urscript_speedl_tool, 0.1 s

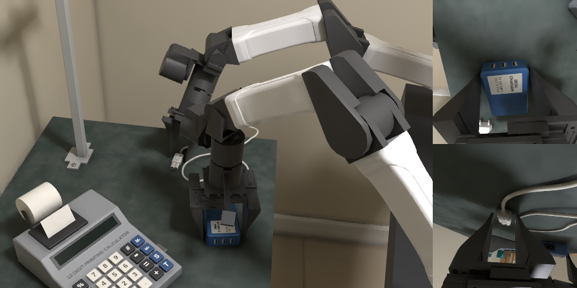R -47 730 922, -33 78 -54, 93 15 -34, 34. L 46 726 684, -1 100 1, -100 -1 -8, 75. Camera 746, 3 60 80, 100 -5 0

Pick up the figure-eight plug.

speedl(in_tool([-0.004, 0.001, 0.003, 0.00, 0.00, 0.00]), a=5) # right
rq_move(154) # right
speedl(in_tool([0.000, 0.000, 0.000, 0.00, 0.00, 0.00]), a=5) # left
rq_move(22) # left
